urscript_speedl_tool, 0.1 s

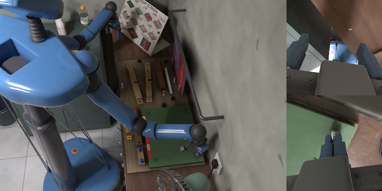R 289 1469 823, 14 99 10, 60 0 -80, 6. L -210 1431 1724, 0 100 0, 77 0 -64, 94. Base. Camera 1547, 0 77 63, 100 0 0

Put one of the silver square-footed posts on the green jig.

speedl(in_tool([-0.001, 0.008, 0.013, 0.00, 0.00, 0.00]), a=5) # right
rq_move(254) # right
speedl(in_tool([0.000, 0.000, 0.000, 0.00, 0.00, 0.00]), a=5) # left
rq_move(0) # left
set_base([0.000, 0.000, 0.00])
